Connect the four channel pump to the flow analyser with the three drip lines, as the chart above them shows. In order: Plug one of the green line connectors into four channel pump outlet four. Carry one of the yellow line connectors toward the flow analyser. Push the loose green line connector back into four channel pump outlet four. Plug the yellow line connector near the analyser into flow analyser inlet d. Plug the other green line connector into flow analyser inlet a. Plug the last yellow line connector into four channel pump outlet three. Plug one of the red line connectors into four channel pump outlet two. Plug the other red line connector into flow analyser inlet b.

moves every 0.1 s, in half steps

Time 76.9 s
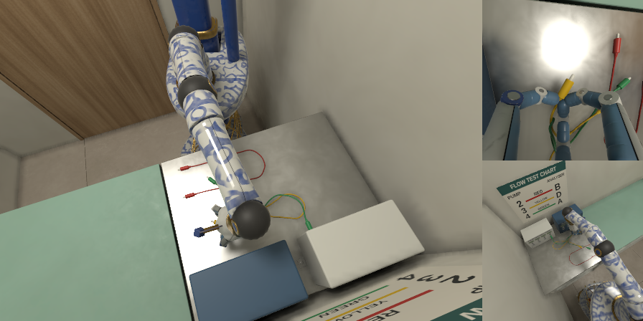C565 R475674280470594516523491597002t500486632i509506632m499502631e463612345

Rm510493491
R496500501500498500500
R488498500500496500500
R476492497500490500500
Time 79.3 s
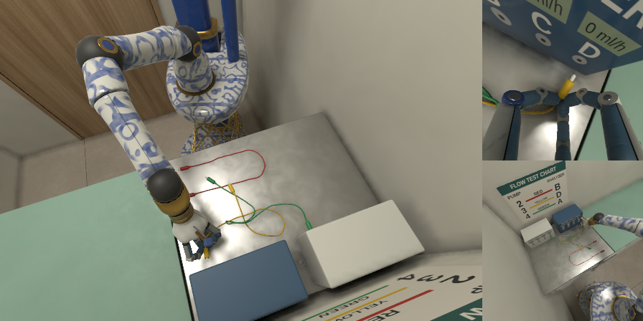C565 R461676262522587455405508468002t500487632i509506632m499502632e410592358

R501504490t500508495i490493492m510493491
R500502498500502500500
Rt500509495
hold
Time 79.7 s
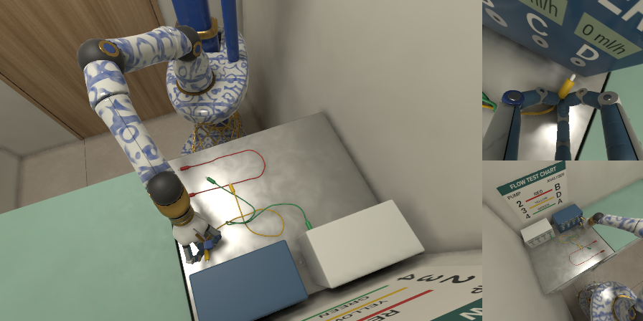C565 R461676262522587455405508469002t500486632i509506632m499502632e410593357

hold
hold
hold
hold
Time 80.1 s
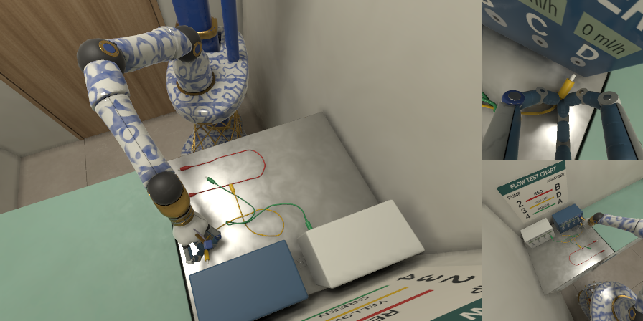C565 R461676262522587455405508469002t500486632i509506632m499502632e410593357

hold
hold
hold
hold
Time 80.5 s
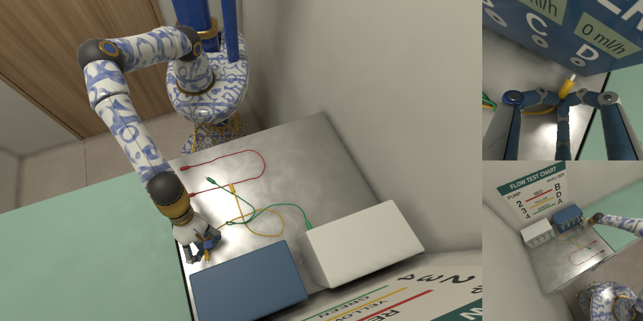C565 R461676262522587455405508469002t500486632i509506632m499502632e410593357

hold
hold
hold
hold
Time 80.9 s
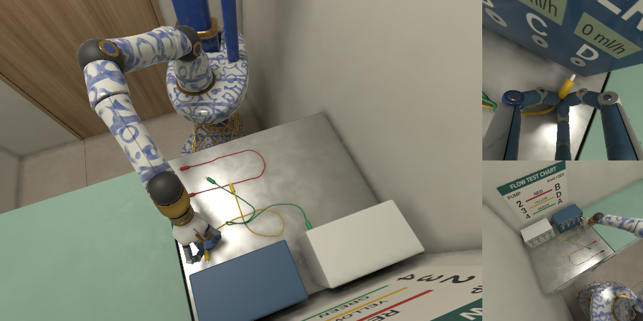C565 R461676262522587455405508469002t500486632i509506632m499502632e410593357

hold
hold
hold
hold
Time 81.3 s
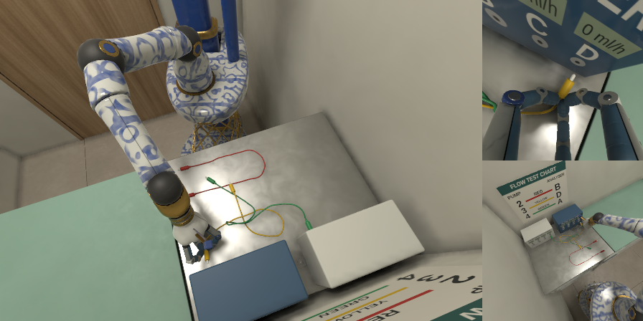C565 R461676262522587455405508469002t500486632i509506632m499502632e410593357

hold
hold
Ri490493492
Rt500506497i493495495m507495494
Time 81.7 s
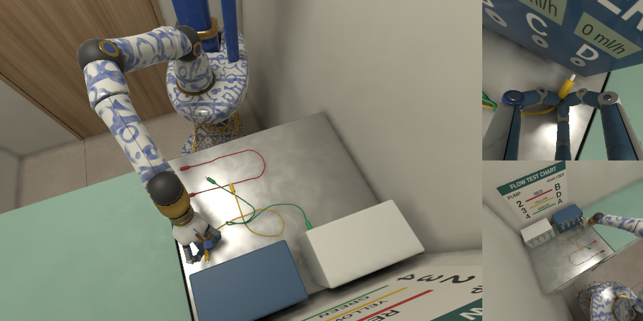C565 R461676262522587455405508469002t500486632i509506632m499502632e410593357

Rt500505498i495496496m505496496
Rt500504498i496497497m504496497
hold
hold
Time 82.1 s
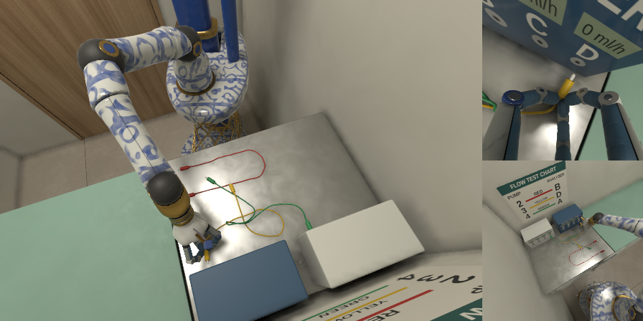C565 R461676262522587455405508469003t500486633i510506633m499502633e410593357

Ri495496496
Rt500505497i494496496m505495495
Rt500506497i493495495m506495495
Rt500506496m507495494
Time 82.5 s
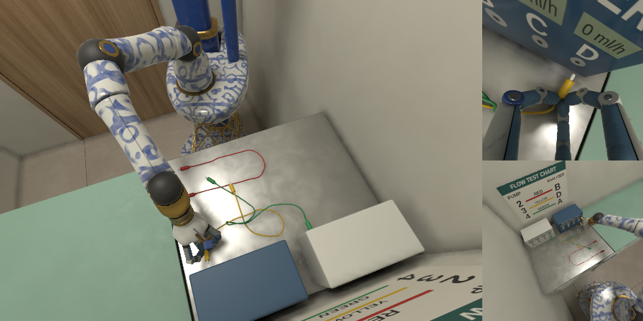C565 R461676262522587455405508469003t500486633i510506633m499502633e410593357

Rt500507496i492495494m507494493
Rm508494493
Rt500508495i490494493m509493492
Ri490493492m509493491
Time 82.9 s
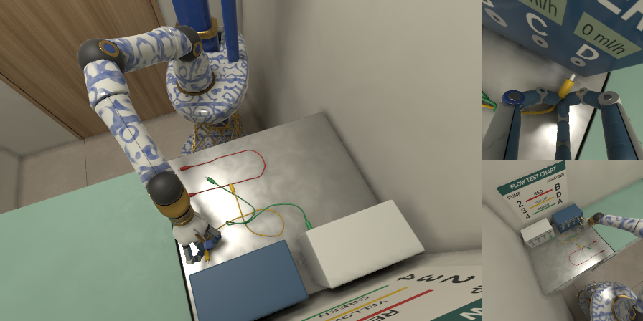C565 R461676262522587455405508469002t500486633i510506633m499502633e410593357

Rt500509495i489493492m510493491
Rt500509494i489493491m511492490
Rt500510494i488493491
hold
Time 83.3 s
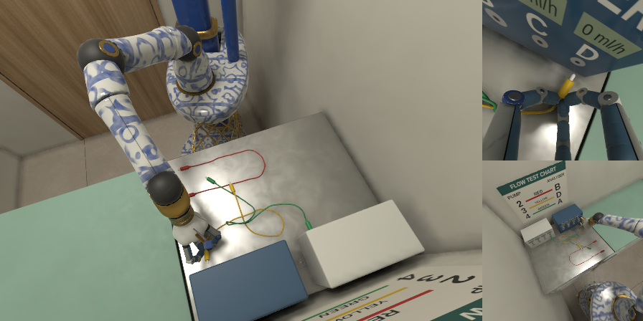C565 R461676262522587455405508469002t500486633i509506633m499502633e410593357

hold
hold
hold
hold
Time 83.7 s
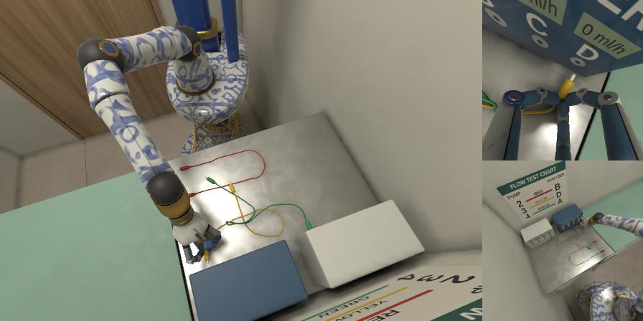C565 R461676262522587455405508469002t500486633i509506633m499502633e410593357

R502498498502498502500
R505496497502496502500
R507496493
R507496491500498502500
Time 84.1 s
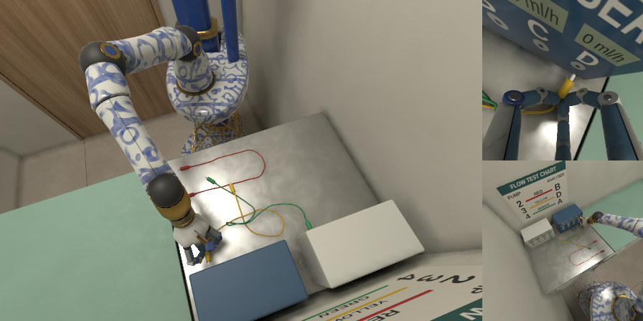C565 R462676261521587456406507468002t500486633i509506633m499502633e411594356

R507494491
R505494491
R503494490
R503496490
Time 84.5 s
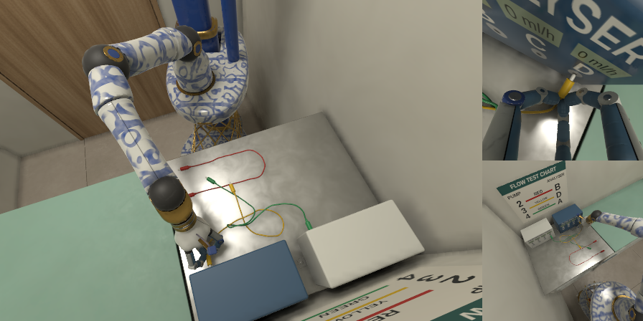C565 R463675258521588456406506467002t500486633i509506633m499502633e413595354

R503498492
R501496494i488492490m512492489
R501494496490500497500t500511492i486491488m513491487
R500490498481502493500t500513492i485490487m515490486
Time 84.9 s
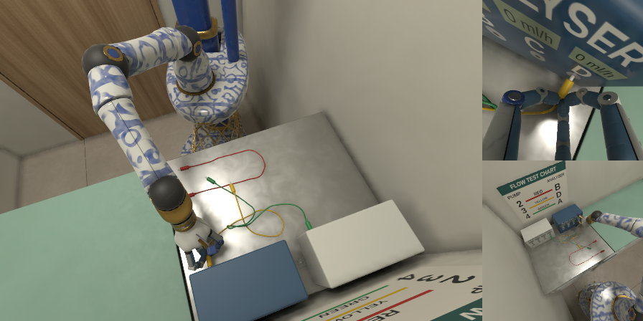C565 R463674258522585453406506467002t500486633i509506633m499502633e412595355

R498486498473502490500t500513491i484490486m515490484
R498484498469502490500
R500484498471502490500
R504492499475500490500m515490485e566442518
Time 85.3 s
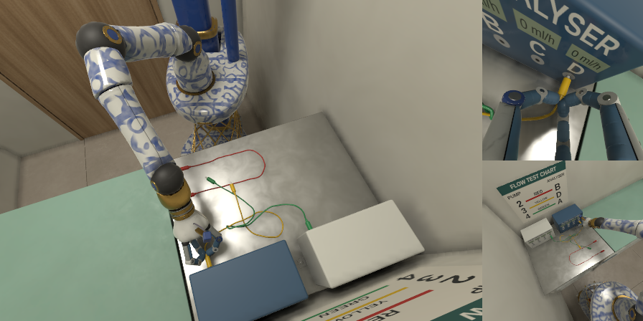C565 R462672258527572436406506467002t500486633i508506632m499502632e413587360

R502492498479500491500e609438518
R500482498487502494500e585458516
R500484498494502497500e533482509
hold
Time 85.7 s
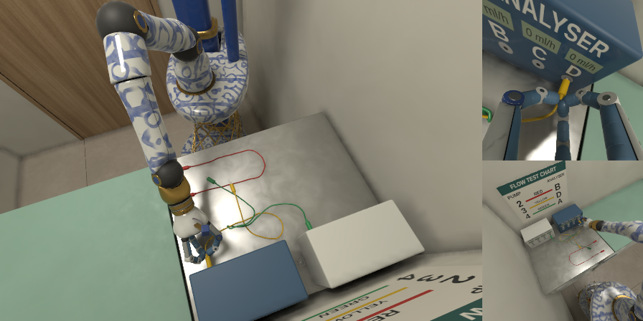C565 R463670258529566430406507467001t500486633i508506632m499502632e429578363

hold
hold
hold
hold
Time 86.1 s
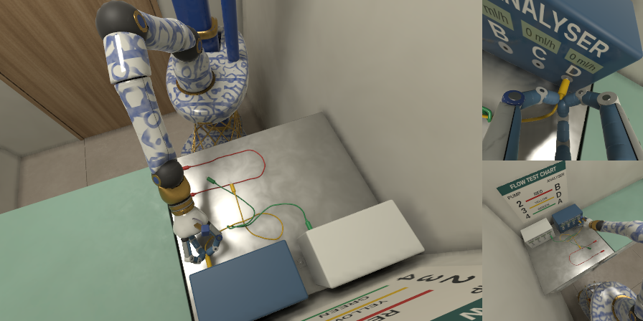C565 R463670258529566430406507467001t500486633i508506632m499502632e429578363

hold
R499498494
R499500490
R502500486
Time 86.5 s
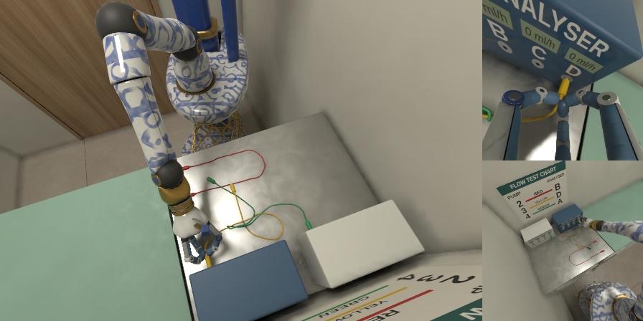C565 R463671258529566430406506467001t500486633i508506632m499501632e429578362

R503498482
R505498480
R505500479
hold
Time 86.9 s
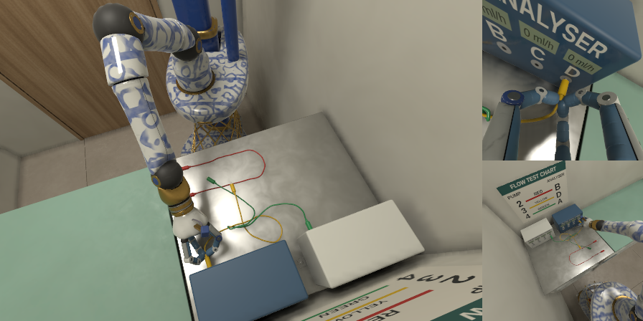C565 R463670257529566431406506467001t500486633i508506632m499501632e427579362

hold
R505500482
R504500486
R504500488
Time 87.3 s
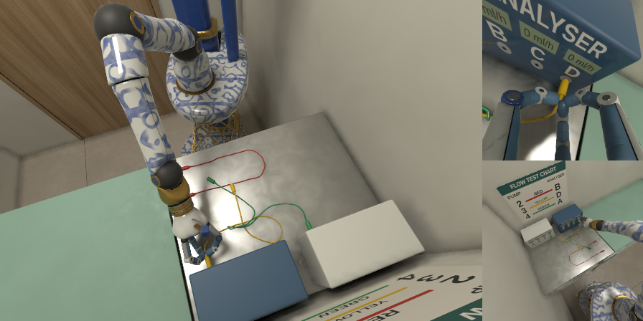C565 R463670257529566430406506467001t500486633i508506632m499501632e427579362

R503500490
R501500490
hold
hold
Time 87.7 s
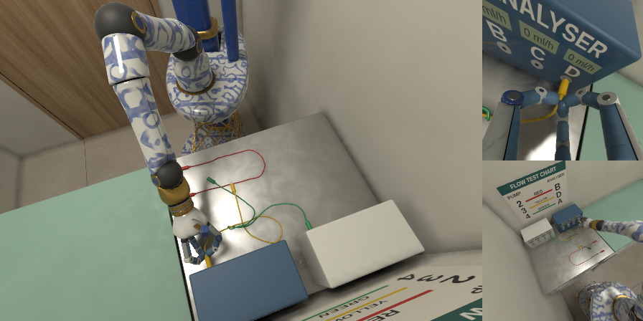C565 R463670257529566430406506467001t500486633i508506632m499501632e428578362

R501500494
R500502498
R500504498
R500506498
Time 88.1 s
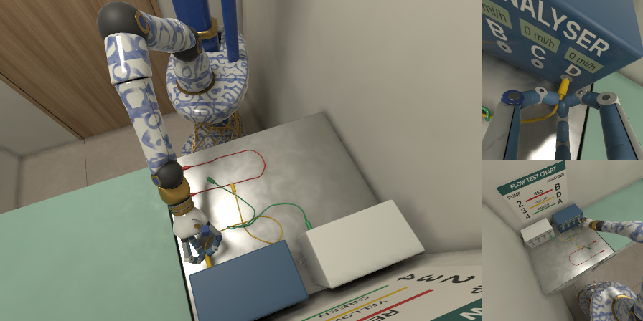C565 R462671257529565430406507467001t500486633i508506632m499501632e430578362

R503506496
R503504494
hold
R501500492
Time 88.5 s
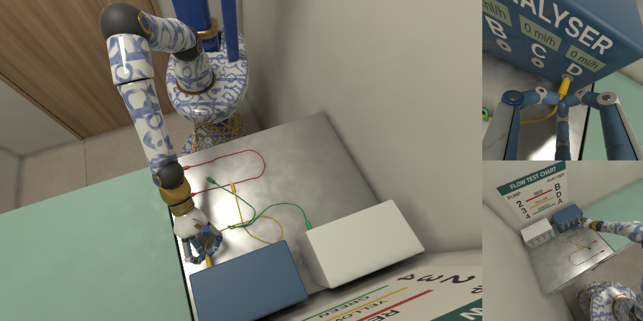C565 R463672257529566430406506467001t500486633i508506632m499501632e431578362

R503500490
hold
hold
hold
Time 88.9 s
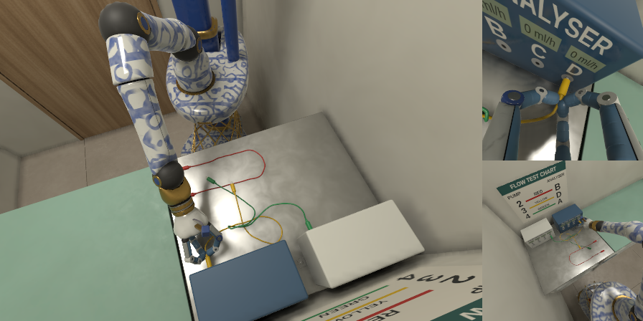C565 R463671257529566430406506467001t500486633i508506632m499501632e430578362

hold
hold
hold
hold
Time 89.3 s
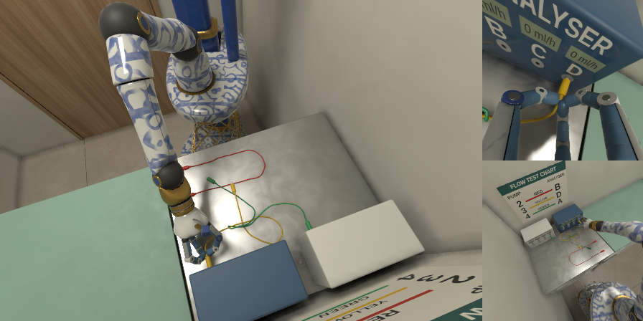C565 R463671257529566430406506467001t500486633i508506632m499501632e430578362

hold
hold
hold
hold
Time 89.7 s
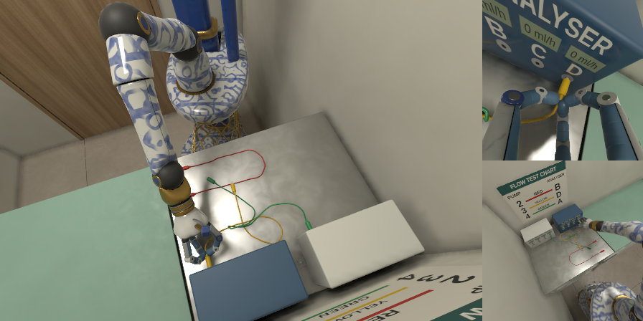C565 R463671257529566430406506467001t500486633i508506632m499501632e430578362

hold
hold
hold
hold
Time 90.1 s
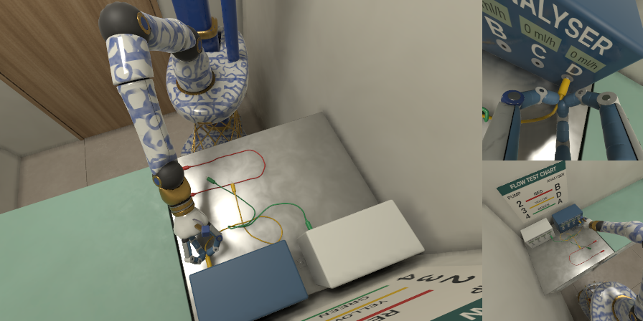C565 R463671257529566430406506467001t500486633i508506632m499501632e430578362

hold
hold
hold
hold
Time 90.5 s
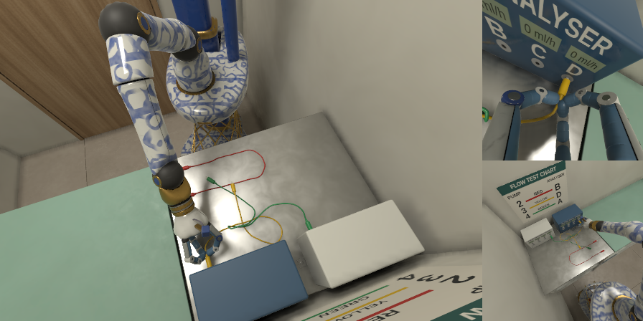C565 R463671257529566430406506467001t500486633i508506632m499501632e430578362

hold
hold
hold
hold
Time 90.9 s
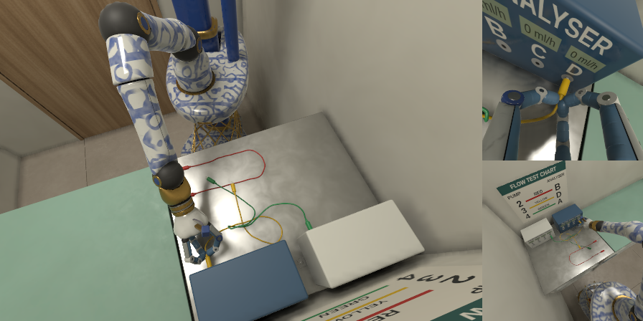C565 R463671257529566430406506467001t500486633i508506632m499501632e430578362

hold
hold
hold
hold
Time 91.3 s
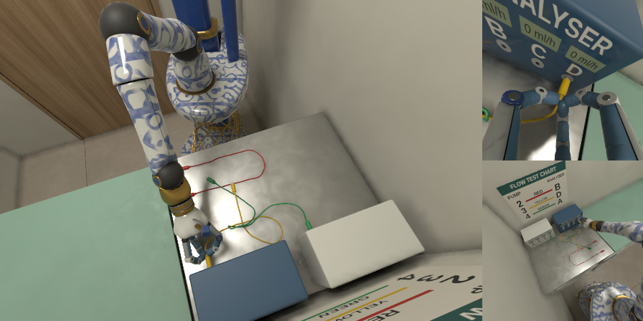C565 R463671257529566430406506467001t500486633i508506632m499501632e430578362

hold
hold
hold
hold
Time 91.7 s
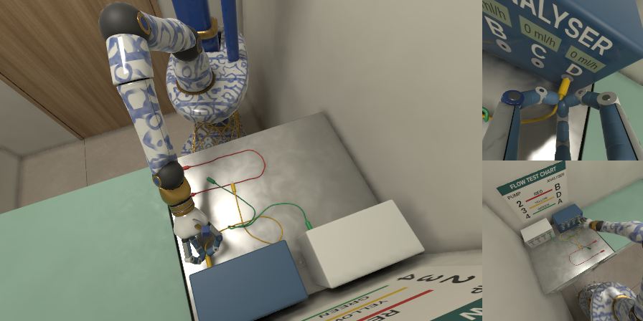C565 R463671257529566430406506467001t500486633i508506632m499501632e430578362

hold
hold
hold
hold
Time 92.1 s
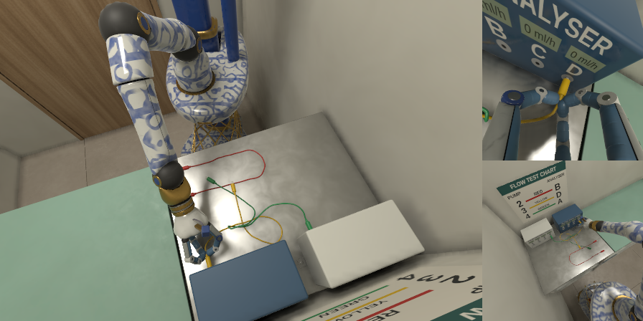C565 R463671257529566430406506467001t500486633i508506632m499501632e430578362

hold
hold
hold
hold
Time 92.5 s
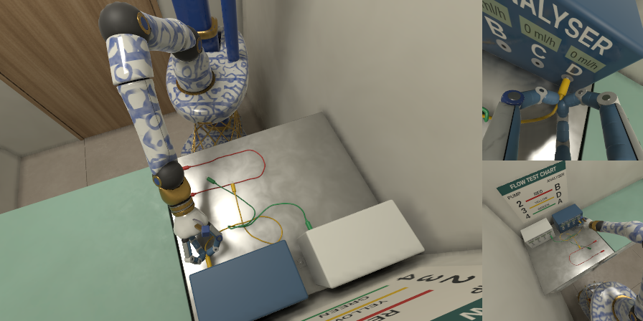C565 R463671257529566430406506467001t500486633i508506632m499501632e430578362

hold
hold
hold
hold
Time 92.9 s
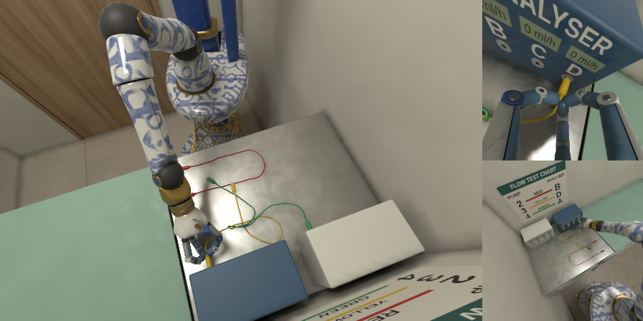C565 R463671257529566430406506467001t500486633i508506632m499501632e430578362

hold
hold
hold
hold
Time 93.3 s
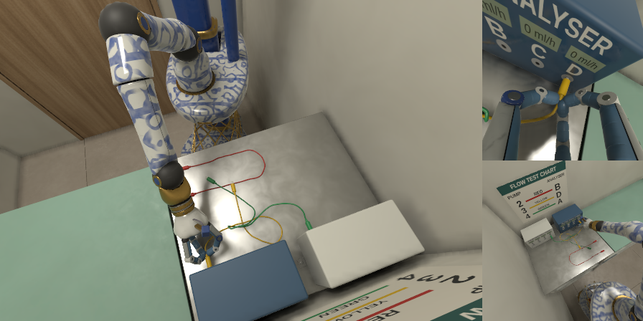C565 R463671257529566430406506467001t500486633i508506632m499501632e430578362

hold
hold
hold
hold
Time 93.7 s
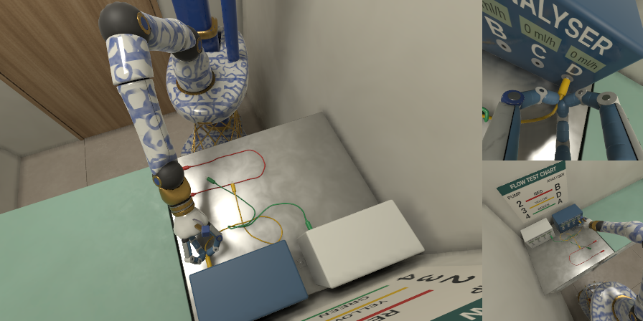C565 R463671257529566430406506467001t500486633i508506632m499501632e430578362

hold
hold
hold
hold
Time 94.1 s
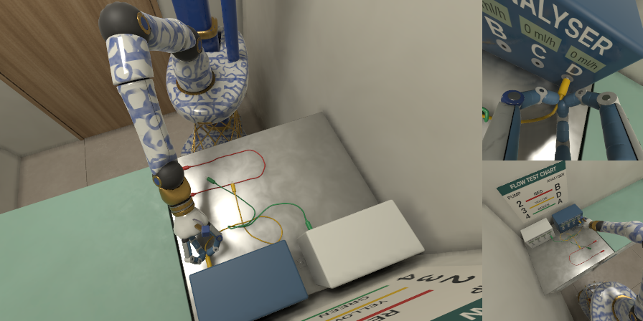C565 R463671257529566430406506467001t500486633i508506632m499501632e430578362

hold
hold
hold
hold
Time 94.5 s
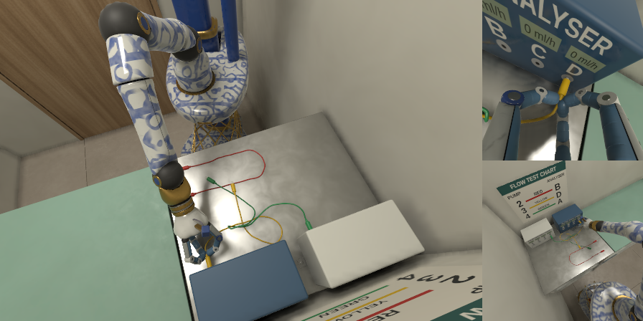C565 R463671257529566430406506467001t500486633i508506632m499501632e430578362

hold
hold
hold
hold
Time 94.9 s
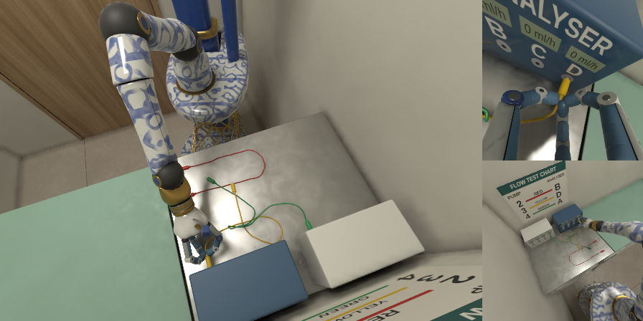C565 R463671257529566430406506467001t500486633i508506632m499501632e430578362

hold
hold
hold
hold
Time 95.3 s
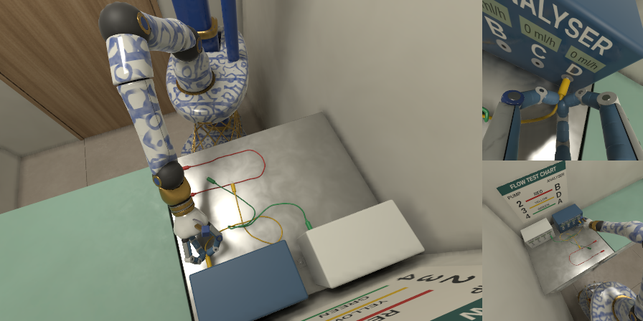C565 R463671257529566430406506467001t500486633i508506632m499501632e430578362

hold
hold
hold
R501502494
